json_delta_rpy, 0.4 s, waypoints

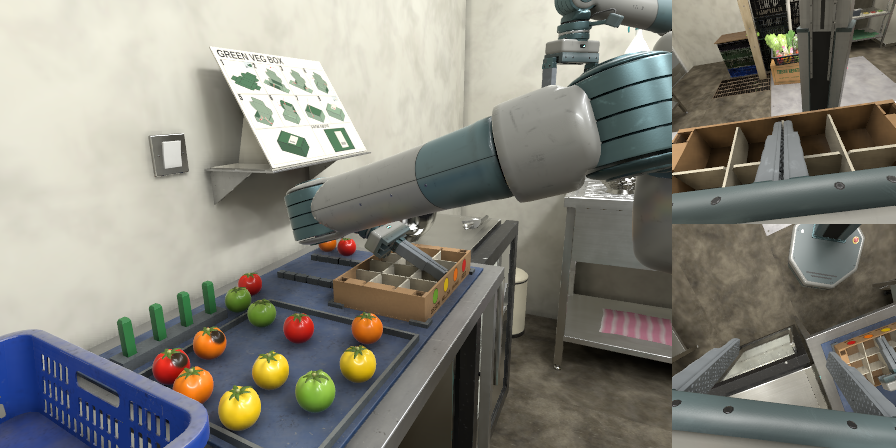R 490 -256 380, 0 0 -100, 0 100 0, 128. L 509 110 58, -75 -45 -48, -52 86 -1, 2. Base. Camera -189 709 405, 87 -43 -24, -46 -89 -5

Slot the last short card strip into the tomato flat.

{"right": {"position": {"x": -0.2, "y": 0.0, "z": 0.1}}, "left": {"position": {"x": -0.3, "y": -0.2, "z": -1.9}, "grip": 0.20}, "base": {"forward": 0.0, "left": -0.1, "turn_left": 0.0}}
